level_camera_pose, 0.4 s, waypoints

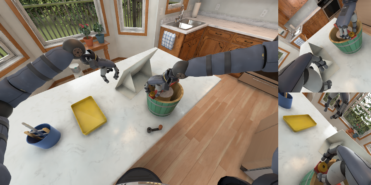R 78 440 391, 0 100 0, -82 0 57, 35, tips 15 22 125, 24 72 125, 7 72 125, -10 40 65, -21 39 59. L -153 370 435, 0 100 0, -74 0 -67, 34, tips 15 -23 124, 23 -71 126, 6 -71 126, -10 -40 67, -22 -39 60. Base. Head -2 48. Camera 663, 0 74 67, 100 0 0
R519610348500600500418500557035t500500500i500500500m500500500r500500500l500500500 L462592359500600500426500433034t500500500i500500500m500500500r500500500l500500500 B500500500 E500500

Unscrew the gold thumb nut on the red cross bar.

R519610348500600500450501586035i500499500l501500500 Lm500499500l501500499
